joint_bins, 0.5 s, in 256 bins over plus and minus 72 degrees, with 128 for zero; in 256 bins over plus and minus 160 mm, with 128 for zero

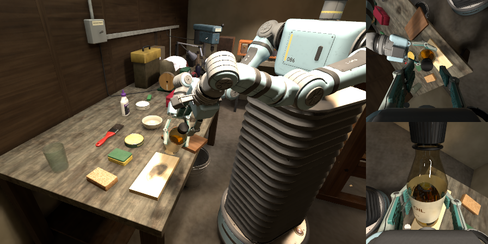R joints 36 -2 75 29 -87 -70, 551 -80 199, 36 52 -78, 92 -32 21, 62. L joints 67 -10 43 32 -103 -165, 549 -1 321, 0 -57 -82, 5 82 -57, 58. Torso joints 319. Camera 801 452 614, -40 -77 -49, -90 44 3

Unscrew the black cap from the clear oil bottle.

128 128 128 128 128 128 112 126 125 121 125 136 126 123 128
